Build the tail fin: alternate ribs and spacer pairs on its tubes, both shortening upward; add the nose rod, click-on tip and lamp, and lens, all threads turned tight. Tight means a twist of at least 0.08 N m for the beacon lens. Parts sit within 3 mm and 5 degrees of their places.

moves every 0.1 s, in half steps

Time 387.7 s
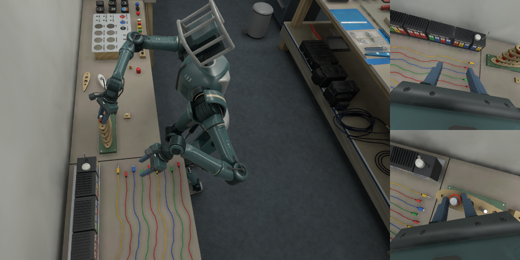C554 R415788460465589470435499576036e449735549 L474770387434574487482501598057e576766386

hold
hold
R504488505500500500491
R512468512500502500500
R523460531500506500500
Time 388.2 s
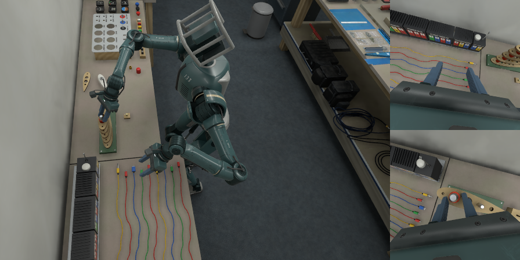C554 R417784462464589471435499576033e449733551 L474770387434574487482501598057e576766386

R538472560500512500500
R534496586500518500500e498470573
R518518599500518500500e498486584
R505532603502516499500
R502538607501516497500
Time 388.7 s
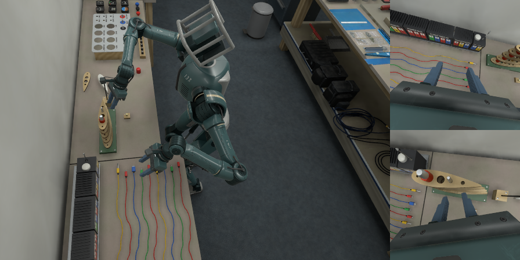C554 R423786485460589476447499585033e448728570 L474770387434574487482501598057e576766386

R501534605501516497500
R500534607502514499500
R499536606502514499500
R502538607500516500500e527514589
R503536604500516500500e532514586
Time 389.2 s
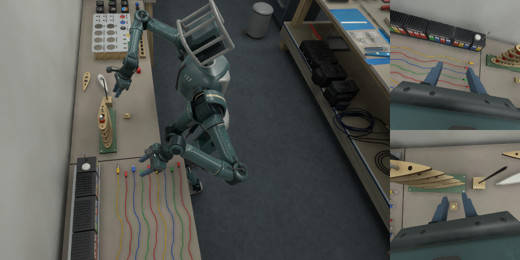C554 R423795514458589482460500591033e452733594 L474770387434574487482501598057e576766386

R501534605500516500500e538518586
R501534605502514499500e544522583
R501534605502514499500e550518576
R501534605502516499500
R501534605500516500500
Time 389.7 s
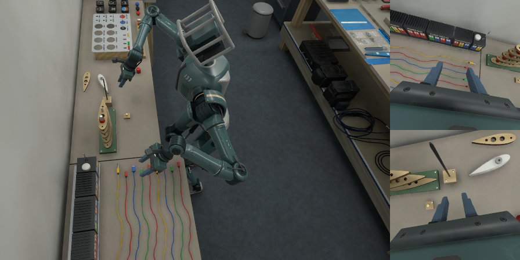C554 R424804542456589488473499596033e465738617 L474770387434574487482501598057e576766386

R503534604500516500500
R503534604502514499500
R501534605502514499500
R502536607500516500500
R501534605500516500500
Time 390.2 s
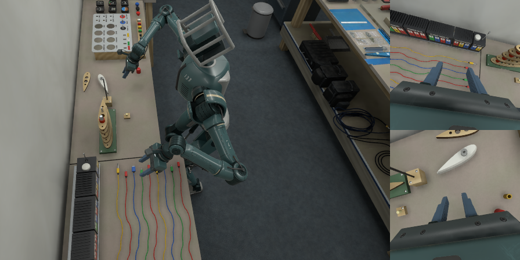C554 R425814570455589494487500599033e485745633 L474770387434574487482501598057e576766386

R502534607500516500500
R502534607500516500500
R504536606502516499500
R502534602502514499500
R502534607500514500500
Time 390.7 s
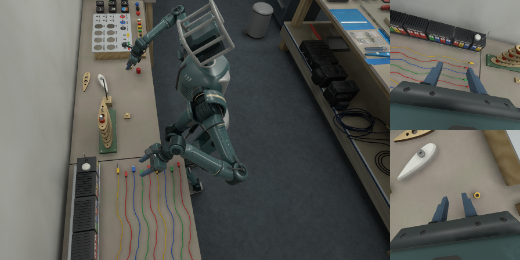C554 R425823598455589501500499600033e503748641 L474770387434574487482501598057e576766386

R502528591500514500500
R502522569501510502500
R501514541501506502500
R502506519
hold
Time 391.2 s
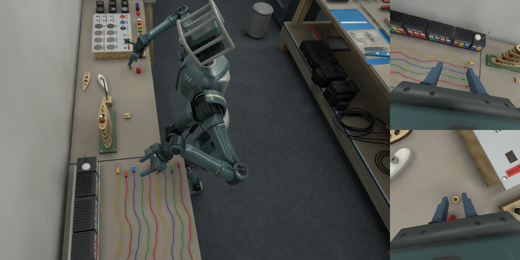C554 R426827611454589504507500600033e510748643 L474770387434574487482501598057e576766386

hold
hold
hold
R499520498
R499540498
R500542500
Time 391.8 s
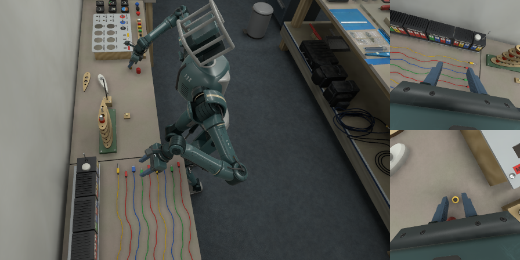C554 R426832611454589504507499600033e508748642 L474770387434574487482501598057e576766386

R500530500499500498500
R501522497
R500520496500500500477
R500512500
hold
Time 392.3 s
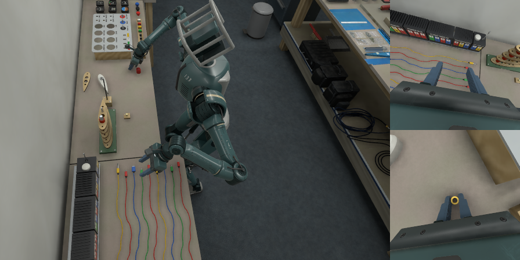C554 R426837611455589504507499600017e504749641 L474770387434574487482501598057e576766386

hold
R500496500
R500488500
R500480500
R500476500
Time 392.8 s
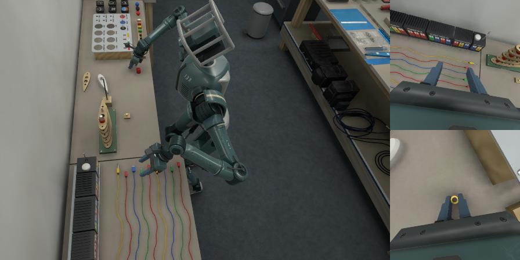C554 R426834611455589504507499600016e506749642 L474770387434574487482501598057e576766386

R500478500
R500488500
hold
hold
hold
R494486481500498500500
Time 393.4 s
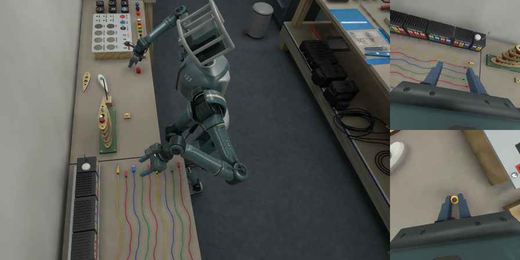C554 R426832611455589504507499600016e507748642 L474770387434574487482501598057e576766386

R488472459500494500500
R484456435500490500500
R480446421500488500500
R479440415500486500500
R478440411500486500500e449484484 Le500498500
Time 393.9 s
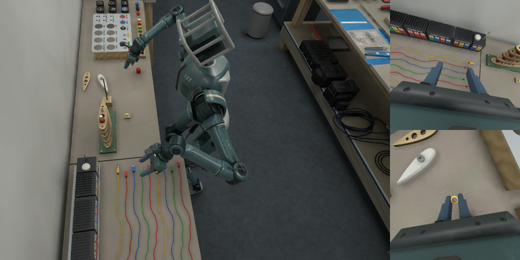C554 R421820594454589500498499600016e500748640 L474770387434574487482501598057e576766386

R479442413500486500500
R478440416500486500500
R479440413499486498500
R479440413500486500500
R478440411500486500500
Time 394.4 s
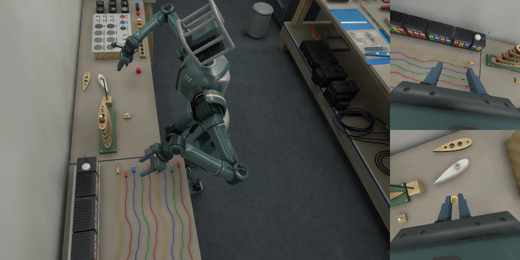C554 R415804571455589494485499599016e484743633 L474770387434574487482501598057e576766386

R479442413500486500500e438466455
R479440413500486500500
R479440415498486501500
R479440413498486501500
R478442416500486500500
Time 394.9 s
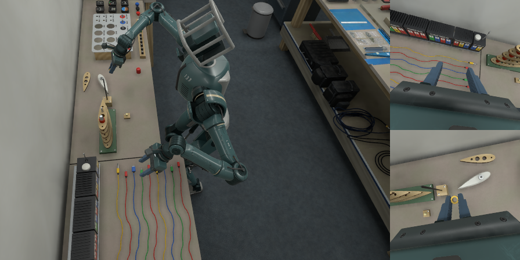C554 R410789548456589488473499596016e469734620 L474770387434574487482501598057e576766386

R478440411500486500500
R479442415500486500500
R479440415498486501500e463464433
R479444419498486501500
R484454435500488500500
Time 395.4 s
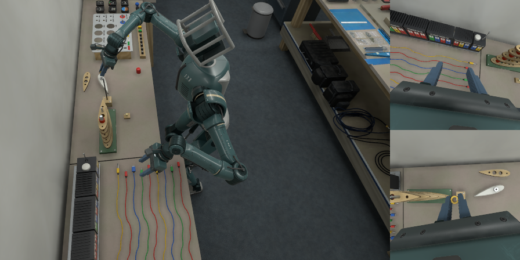C554 R404773525458589482460500592016e458726603 L474770387434574487482501598057e576766386

R490468454500492500500
R494484476
R497494493
hold
R500500500
B500500501
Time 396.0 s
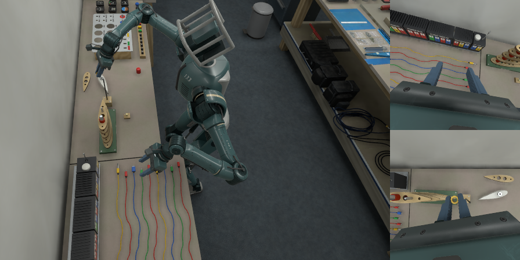C554 R402768519459589481457500590016e456724597 L474770387434574487482501598057e576766386

B499497508
B498492520
B497486535
B496481548
B495476559
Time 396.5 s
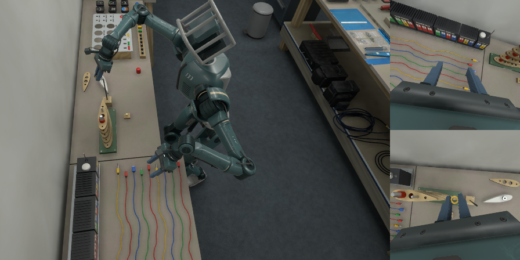C554 R403768511461589477449500586016e448724594 L486770386436574481473501596057e588766395

B495473568
B495471573
B495470575
B495471572
B495474567
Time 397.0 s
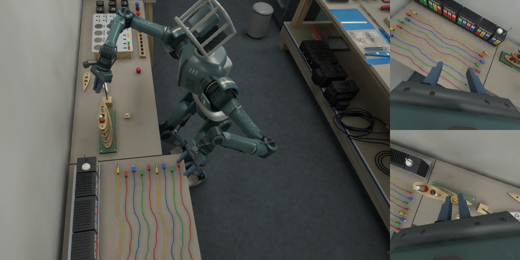C554 R407768489468589468428499569016e429724580 L521770390443574465449501586057e616766425

B495476561
B496480551
B497485538
B498491523
B499497509
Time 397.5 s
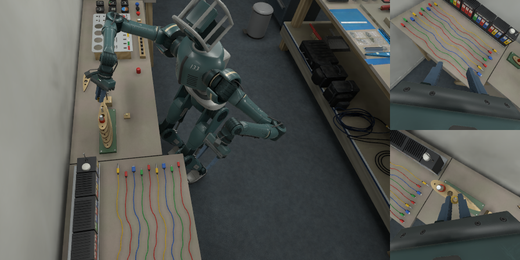C554 R413768475474589463417500556016e419724570 L541770397449574456435501576057e630766448

hold
hold
hold
hold
hold
R500504500
